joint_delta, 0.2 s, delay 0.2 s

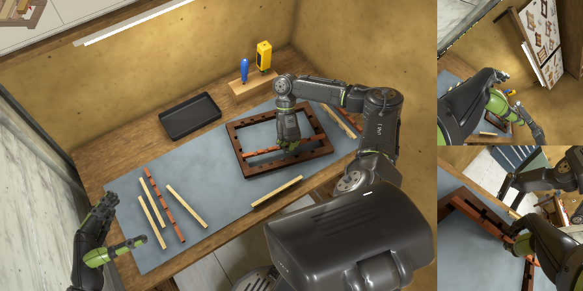R joints 33 75 -48 83 109 -98 -144, 314 -438 61, 10 14 -98, -80 60 1, 7, tips 15 35 124, 23 58 125, 7 57 126, -10 43 56, -22 42 51. L joints 36 14 15 128 86 -86 84, 387 107 479, -20 -98 8, -97 21 10, 96, tips 15 12 123, 21 -106 124, 4 -106 125, -13 -107 122, -28 -104 102. Torso joints 457. Base. Camera 95 140 1078, 35 -37 -86, -80 -60 -6

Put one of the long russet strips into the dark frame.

R508485499479493484483493t501516495i499492497m499491496r500500500l501499501 B500500500
